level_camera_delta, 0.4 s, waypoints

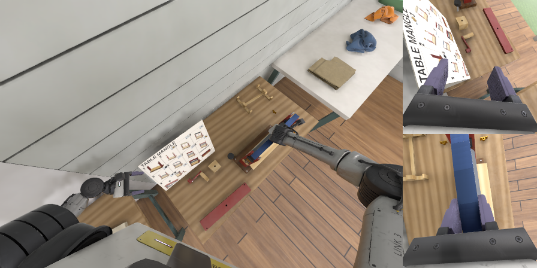R 417 719 284, 44 82 38, 65 0 -76, 30. L -279 692 31, 81 57 14, 17 0 -98, 70. Base. Camera 1002, 0 93 36, 100 0 0

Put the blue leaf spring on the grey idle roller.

R499506500500500500470 L500500500 B500500500
